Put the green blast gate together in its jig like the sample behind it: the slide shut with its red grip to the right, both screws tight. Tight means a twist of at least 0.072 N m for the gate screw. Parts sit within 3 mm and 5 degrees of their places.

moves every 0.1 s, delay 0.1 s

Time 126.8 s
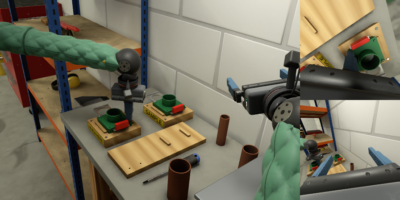C527 R562558394501507600598480501110e509620245 L483629457500600499401500517000e358555470

L499508499
L499511499
L499515499500502500500
L499518499500508500500
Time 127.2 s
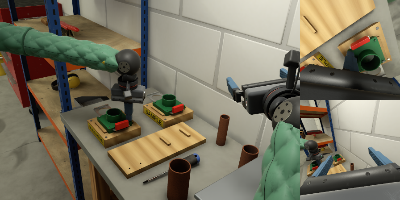C527 R562558393501507600598480501110e509620245 L483630457500600500401500517000e358555470

L499519499500518501500
L499520499500535501500
L499520499500550500500
L499520499500558500500
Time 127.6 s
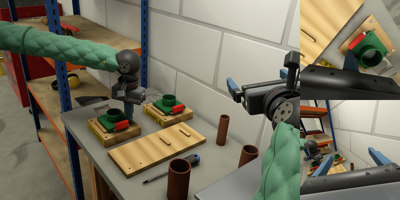C527 R562558393501507600598480501110e509620246 L483630457500600500413500549000e359555470

L498519499500555500500
L498516500500536500500
L498511500500515500500
L498504500500504500500
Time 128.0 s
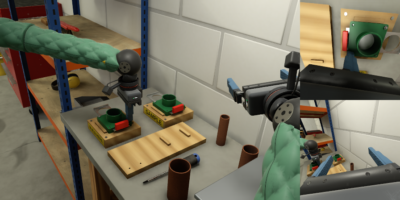C527 R563559393501507600598481501110e509620246 L483630457500600500457500590000e360552471

L498498500500501500512
L498496500
hold
hold
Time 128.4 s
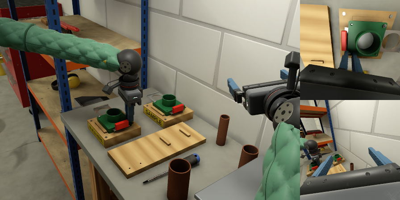C527 R563559394501507600598481501110e509620245 L483630457499600499458500591012e359551471

hold
hold
hold
hold
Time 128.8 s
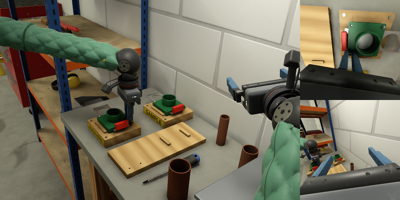C527 R562558394501507600598480501110e509620245 L483629457500600500459500591012e359551471

hold
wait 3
L500498499
L500497499
L500491499
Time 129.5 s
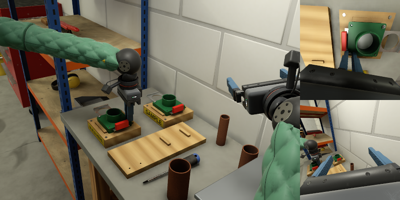C527 R562558394501507600598480501110e509620245 L483629457500600500459500591012e359551471

L499485500
L497477499
L494473496500500500540
L488470491500500500540
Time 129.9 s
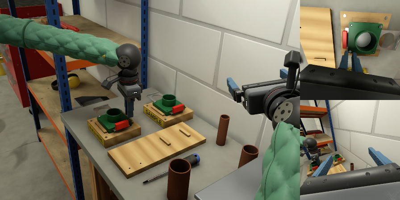C527 R562558394501507600598480501110e509620245 L483624457500600500459500591012e358548472

L480470486500500500540
L472472481500500500540
L466473478500500500540
L464474476e478490504
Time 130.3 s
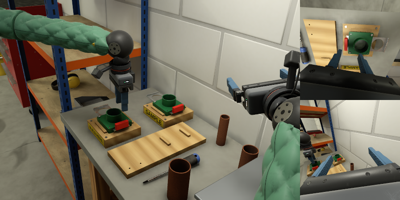C527 R562558394500507600598480501110e509620245 L476612452500600500459500591052e351544474

L464474476e477488504
L470478479
L476483484
L486490490
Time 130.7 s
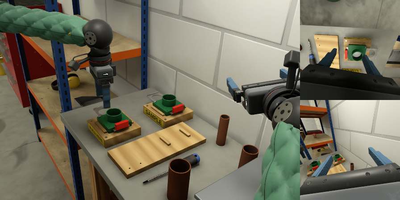C527 R562558394501507600598480501110e509620245 L462603442500600500459500591080e340538475

L494495495
hold
hold
hold
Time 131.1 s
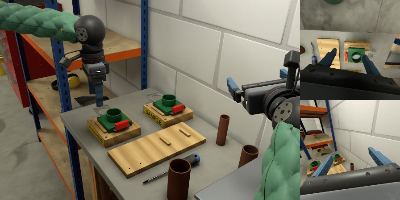C527 R562558394501507600598480501110e509620245 L459600440500600500459500591080e337538475

hold
hold
hold
hold
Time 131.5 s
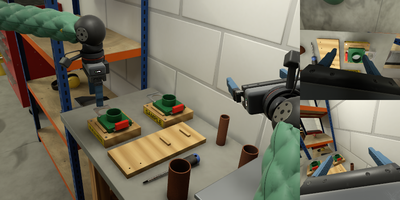C527 R562558394501507600598480501110e509620245 L458600440500600500458500591080e337538475

hold
hold
hold
hold
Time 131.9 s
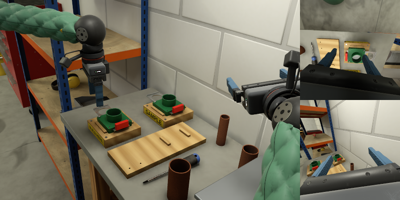C527 R562558394501507600598480501110e509620245 L459600440500600500458500591080e337538475

done
